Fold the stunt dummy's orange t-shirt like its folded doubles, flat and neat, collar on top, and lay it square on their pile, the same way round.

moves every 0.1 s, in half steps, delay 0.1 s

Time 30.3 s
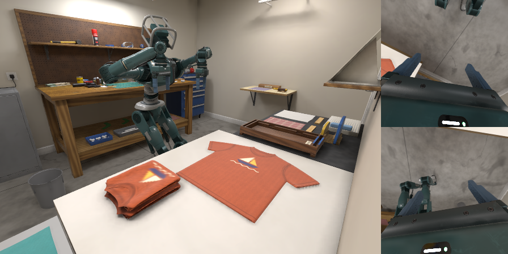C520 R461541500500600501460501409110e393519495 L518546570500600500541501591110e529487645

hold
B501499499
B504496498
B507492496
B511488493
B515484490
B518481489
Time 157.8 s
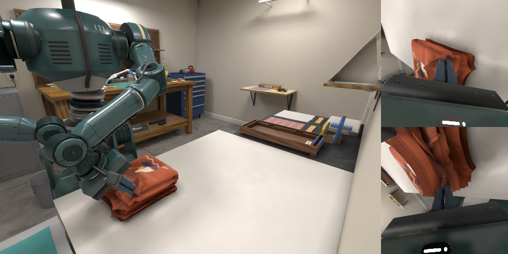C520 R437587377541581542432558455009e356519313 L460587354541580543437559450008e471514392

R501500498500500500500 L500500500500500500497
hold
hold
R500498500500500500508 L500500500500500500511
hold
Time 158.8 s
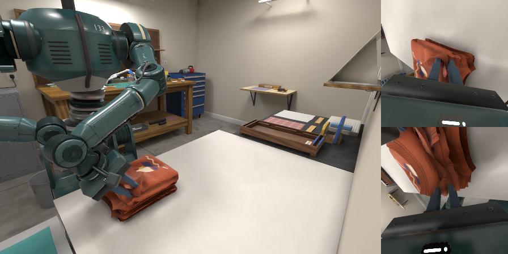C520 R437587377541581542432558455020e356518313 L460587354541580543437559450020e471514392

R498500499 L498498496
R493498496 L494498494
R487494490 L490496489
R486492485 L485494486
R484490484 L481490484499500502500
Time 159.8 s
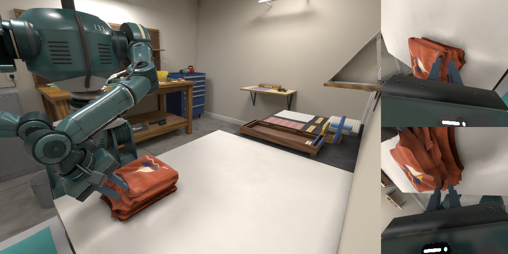C520 R431583371539583540430555454020e349513311 L454583348539583540434555449020e465512389

R491480492494500506500 L491480492494500506500
R494478494494500506500e507480492 L493478496494500506500
R498478496495500504500 L498476496494500506500
R498476499495500504500 L498474496495500504500
R497472498495500504500 L498474496497498505500
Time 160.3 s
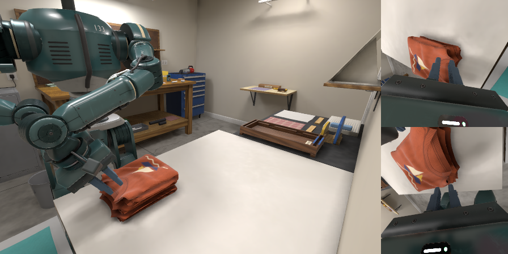C520 R428578369535587535428549451020e349508309 L452578345535587535432549446020e469509389

R498472499497500505500 L498474499497500505500
R499474497497500505500 L498474499496500502500
R501476498 L498476499496500502500
R500482500496500502500 L500482500
R500490500 L500490500499500502500
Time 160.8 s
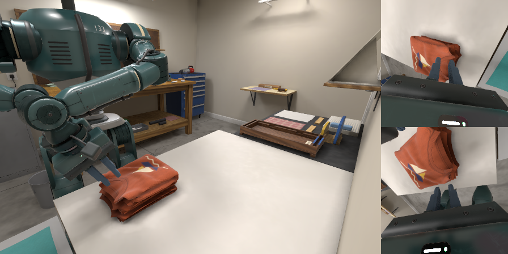C520 R428570368531589532426544449020e351504308 L452571345532589532430545444020e473505390

R500496500 L500496500
hold
hold
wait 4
R502502504499498502500 L502502504499498502500
R507508509495496504497 L508508507495498504497
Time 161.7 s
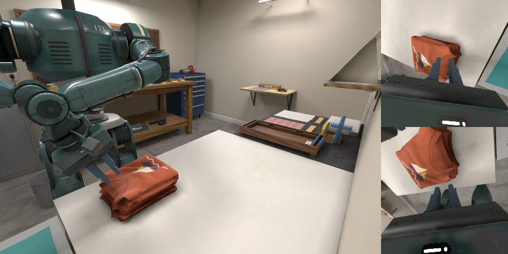C520 R428569368531590531426543449020e351504308 L452569345531590531430544444020e474504390

R512514514490494508500 L513516513490496508500
R517520519486492512500 L518520517486496512497
R518524520482490515500 L521524519482494515500
R518526520479490516497 L521526519481492517500
R517526519479490516500 L518528517482492519500
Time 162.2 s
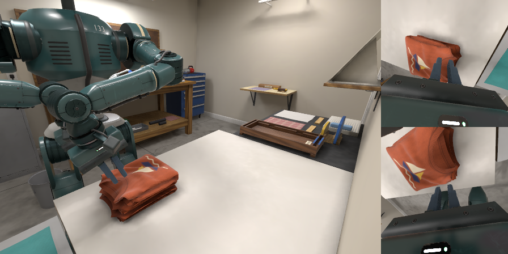C520 R431573372521595523426531440017e366506309 L455573348522595523429532437016e485506397

R512528514481490517500 L512528514482494519496
R508528510482490515500 L508528510481494517500
R505528508483490513500 L506528506483494513500
R502530504488494509500 L504528505489496510500
R503530502494498506497 L502528504493498508500
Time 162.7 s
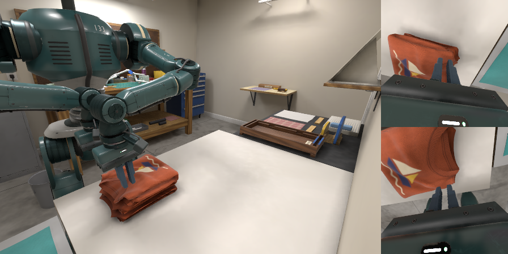C520 R434581376506600506430509430014e386508314 L458581352506600506430509429012e498512409

R502530501497500505497 L501530503495500504500
R501530503497500505500 L502530501496500502500
R501528503495500504500 L502528501497500505500
R502524501 L502524501
R500518500499500502500 L502520501497500501500
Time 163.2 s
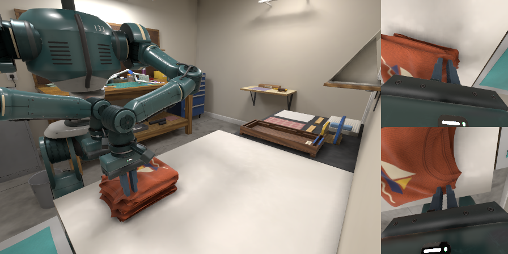C520 R435589376501600501430502429011e391512318 L459589352501600502430502428012e499516413

R500512500499500502500 L500512500497500501500
R500506500
L500502500
hold
hold
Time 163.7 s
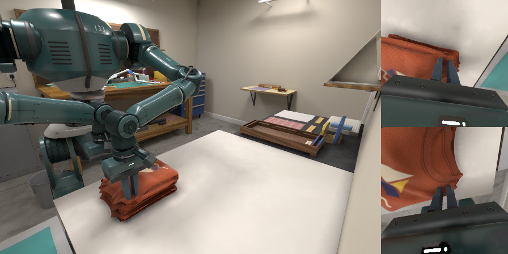C520 R435592376500600501430500429011e391514319 L459592353500600500430500428012e499518414

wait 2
R500502500 L500502500
L500504500
R500502500 L500506500
R500502500 L500506500
L500506500
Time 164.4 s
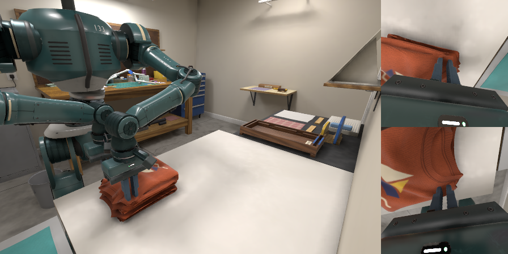C520 R435592376500600501430500429011e391514319 L459592352500600500430500428012e499518414

R500502500
R500502500
R500504500 L500502500
L500504500
hold
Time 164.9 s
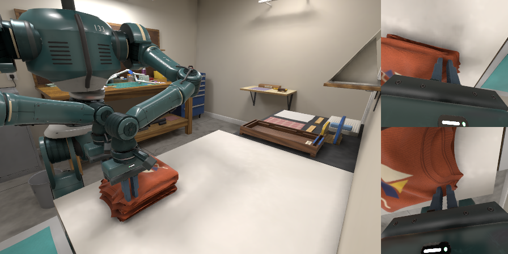C520 R435593376500600501430500429011e391514319 L459593353500600500430500428012e498518414

hold
hold
R501490498 L502494501
R501480498 L502484501
R501474498 L503474499
R502470501 L501468498
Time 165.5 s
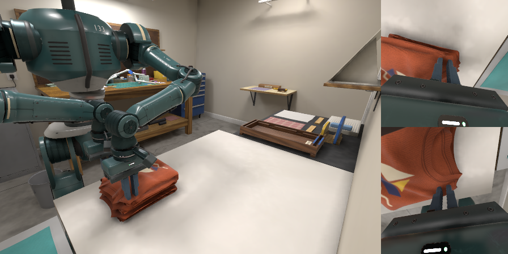C520 R435590376500600500430500429011e391513319 L459591353500600500430500428012e499518414

R502468501498500499500 L501466498
R502468501 L502468501500502500500
R504470505 L506470506
R508472510 L508470510
R512474514 L513472513
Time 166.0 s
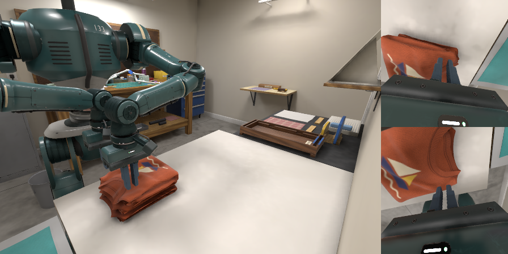C520 R436582377500600500430500429011e392509318 L460582353500600500430500429012e501514414

R515476518 L517476515
R514482515 L515482514
R509488512 L510488511
L506494506
R502498501
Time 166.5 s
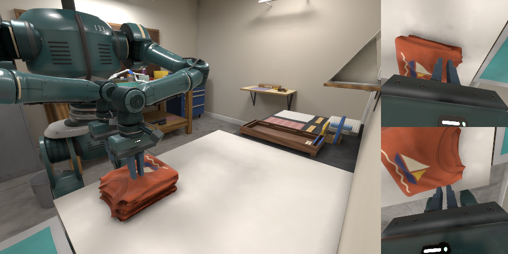C520 R438577381500600500430500429011e397507320 L463577357500600500430500429012e505511418

hold
hold
R506500506500500500504 L503500506500500500503
R515500514500500500512 L510500515500500500511
R526502527 L519502530
R535504535500500500510 L529506541500500500510
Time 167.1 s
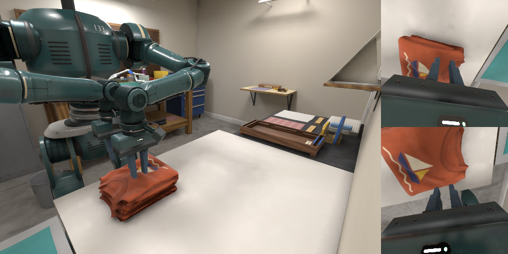C520 R441577383500600500430500429023e399507321 L465577359500600500430500429023e506510420

R541508540 L533508547
R541510540502500501512 L533508547499500502512
R537512536 L530510543
R533514531500500500512 L527514537500498500512
R525516524 L520516528
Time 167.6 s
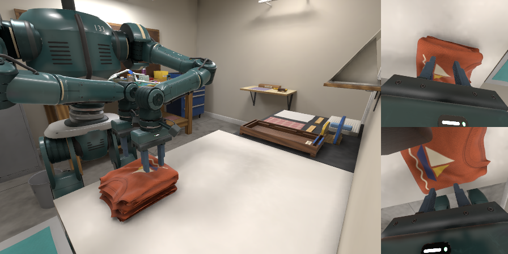C520 R451579393500600500430500429048e409510330 L473579371500600499430499429047e513510433

R518516517 L513516522
R510518511 L508516514
R506520506 L507520511
R504524505 L507524509
R504528505 L504528505
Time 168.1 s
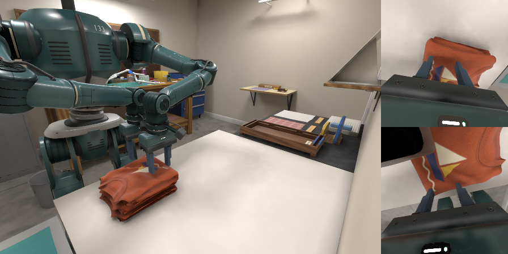C520 R455584397500600500430500429054e413513336 L476584376500600500430500428053e514512439

R503530502 L502530504
R503528499 L501528503
R502522501 L502520501
R500514500 L500512500
L500506500
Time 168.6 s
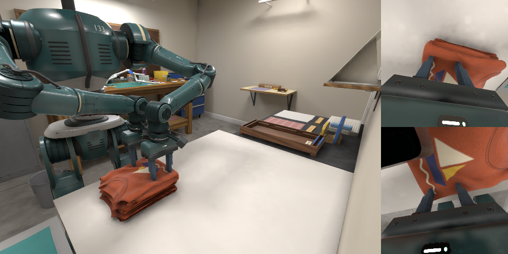C520 R455591397500600500430500429054e413516338 L477591377500600500430500428053e514515439

R500502500
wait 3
L500502500
R500502500
R500504500 L500504500
hold
hold
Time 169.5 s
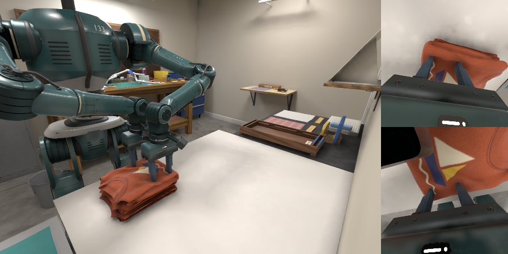C520 R455592397500600500430500429054e413517338 L477592377500600500430500428053e513515439

R500502500 L500502500
L500504500
R500504500
hold
L500502500
hold
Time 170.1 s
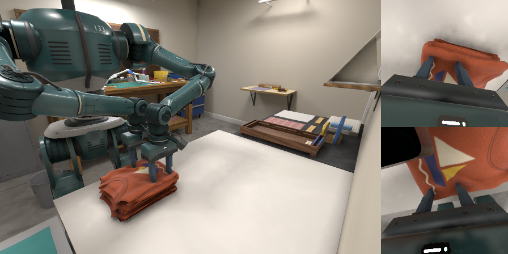C520 R455592397500600500430500429054e413517338 L477592377500600500430500428053e513515439

hold
R500494500 L500494500
R500484500 L500486500
R501476498 L503476499
R501470498 L502470501500502500500
R498466499 L500466500
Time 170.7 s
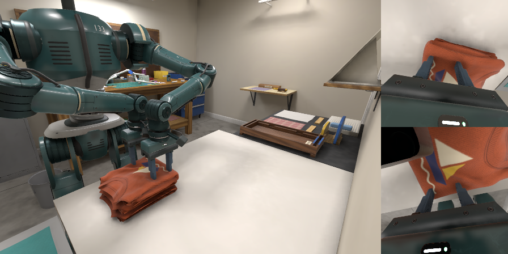C520 R455588397500600500430500429054e413515337 L477588377500600500430499428053e514514440

R498466499500500500503 L501466498501500498503
R499466497 L503466499
R498468499 L504468500502500501503
R497468498 L506468501
R495470497500500500503 L506470501
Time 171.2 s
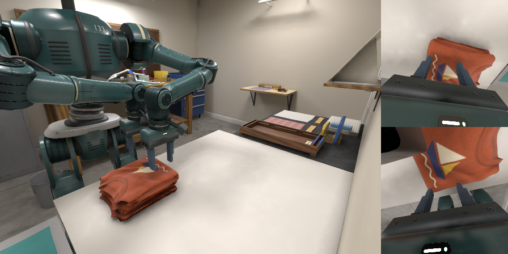C520 R455579397500600500430500429057e414511335 L478579377500600500430500429059e515510440

R495474497 L505476499
R497482498 L503484499
L502492501
hold
L500500500
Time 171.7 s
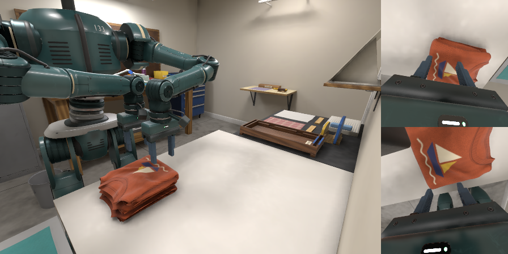C520 R454575396500600500430500429060e413508334 L479575377500600500430500429059e516508441

hold
R500500500500500500503 L500500500500500500503
R498496496 L502496504500502500500
R494492494500500500505 L508492507500504500504
R490484489 L517486515500506500500
R484478484500500500507 L524478523500508500507
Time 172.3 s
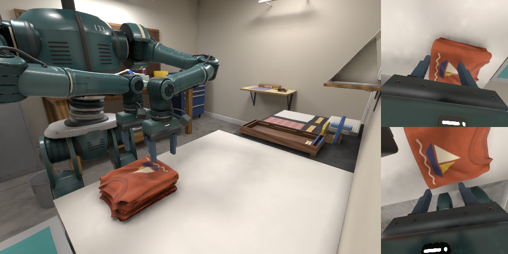C520 R453573395500600500430500429066e413507333 L480573378500600500428500430066e517507442

R476470477 L530468532498512499500
R471464471499500502508 L538462538498516499508
R468462467 L542462543500518500500
R465464465500498500508 L545464545502518501509e509468559
R463470464 L545470545502518501500e507468562
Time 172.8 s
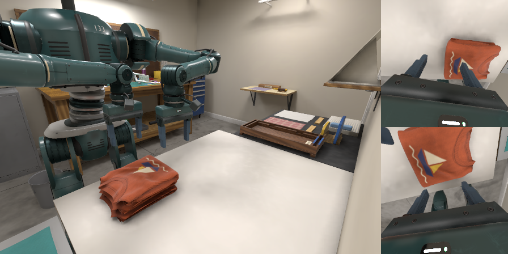C520 R446564388500600500430500429085e407502326 L489564388500600499420500440085e520501455

R462474462500500500503 L547474546500520500503
R462480462 L545480550500522500500
R461484461499500502503 L545484550501526498503
R458488461 L542488550501528498500
R458490461499500502503 L541488552502528501500
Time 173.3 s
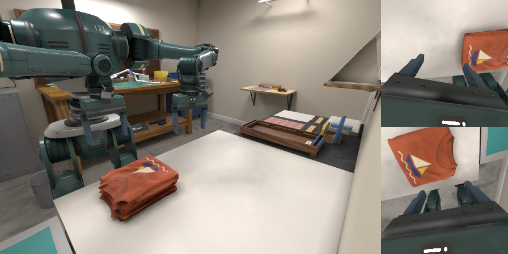C520 R436558377500600500430500428095e395497316 L501558401501600499409500459095e520495472

R458490461 L539490556502526501500
R456488460500500500500 L538490557500526500505
R457490459 L534490560500528500500
R455492457500500500505 L533490561500528500503
R454492459 L533492561500528500500
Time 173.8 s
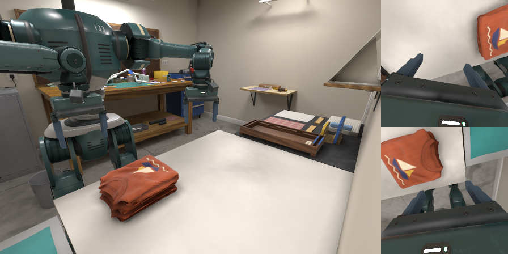C520 R425556366500600500430500428102e378494309 L511556417500600499401500484103e515492490

R453492458499500502503 L532494563503528499500
R453494458 L529496566503528499500
R453496458 L529496566500528500505
R453496458 L527496565500526500500
R455496462500500500504 L525496561500524500500
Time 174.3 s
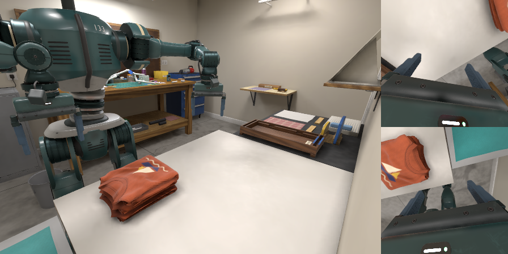C520 R412554355500600500430500428106e357492306 L519554434500600499400500510108e505489506

R463498469 L521498552500520500500
R471500474 L516500540502516501500
R481500482 L512500528502510501500
R488500488 L507500516500506500500
L502500508
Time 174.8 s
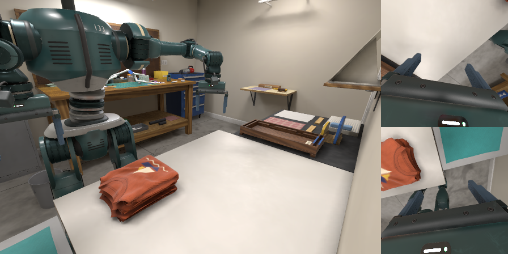C520 R404553347500600500430500428110e340491308 L523554446500600500403500524108e497486515

R498500499
hold
hold
hold
hold
